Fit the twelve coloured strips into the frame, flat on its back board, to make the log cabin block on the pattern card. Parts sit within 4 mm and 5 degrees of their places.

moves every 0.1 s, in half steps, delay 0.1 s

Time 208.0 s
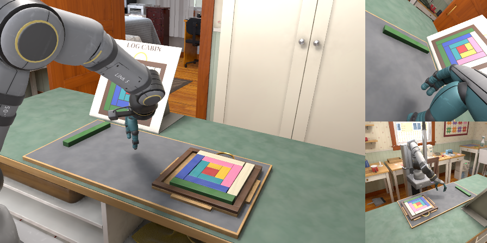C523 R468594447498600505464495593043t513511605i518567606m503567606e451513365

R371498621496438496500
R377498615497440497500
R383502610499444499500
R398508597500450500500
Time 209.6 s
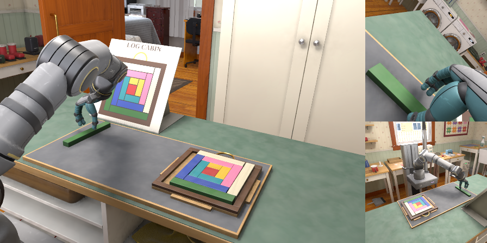C523 R430600480500600500414500551039t513513605i518565606m503565606e452534398

R502532507t500505500i500494500m500494500
R502520507t500505500i500493500m500494500
Ri500493500m500494500
Rt500505500i500493500m500494500
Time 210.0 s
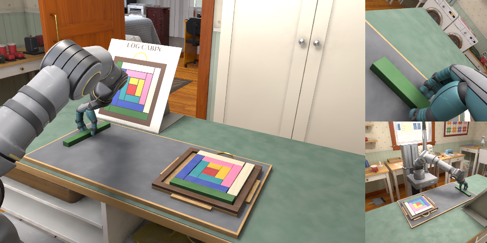C523 R430605480500600500414500551026t513519605i518558606m503557606e453536400

Rt500505500i500493500m500494500
Rt500505500i500493500m500494500
Rt500504499i499497499m500499499
Rt500508498i499495498m500498498
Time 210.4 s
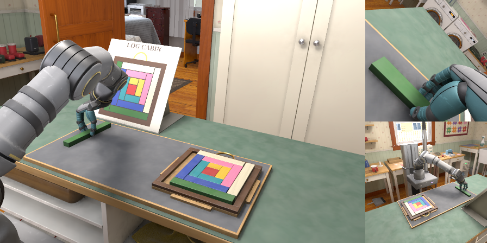C523 R430605481500600500414500551020t513520605i518553607m503553607e453536400

R505498507
R505480507t500511498i500493498m500495499
R507456504
R529438488
R558432471500498500500
